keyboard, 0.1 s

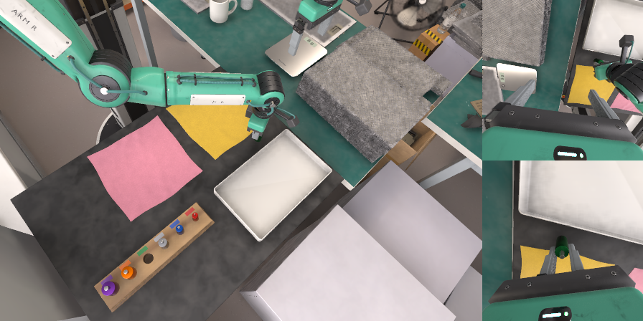R 120 776 464, 0 100 0, -38 0 -92, 24. L 223 530 604, 0 100 0, -73 0 -68, 110. Base. Camera 819, 8 90 42, 100 -9 0

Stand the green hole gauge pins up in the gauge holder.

R> r1 x24
